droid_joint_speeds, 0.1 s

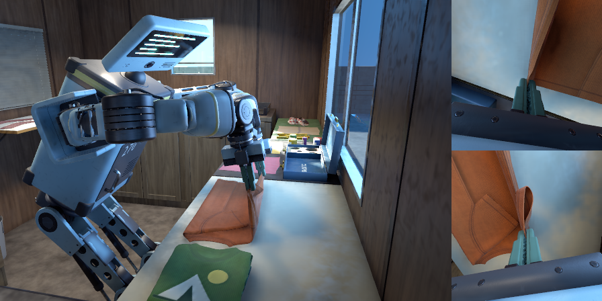R joints 136 44 -103 107 -91 80 -25, 542 -213 925, 21 -1 -98, 98 -5 21, 3. L joints 128 26 -106 99 -99 72 -19, 561 98 856, 25 -1 -97, -97 7 -25, 3. Torso joints 360. Base. Camera 605 -1037 1256, -15 95 -27, 99 16 -1

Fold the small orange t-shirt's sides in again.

[0.06, 0.21, -0.03, 0.54, -0.22, -0.02, 0.36, 0.99, 0.04, 0.05, -0.08, 0.32, -0.38, -0.05, 0.37, 0.99, -0.001, 0.000, 0.000, 0.00]
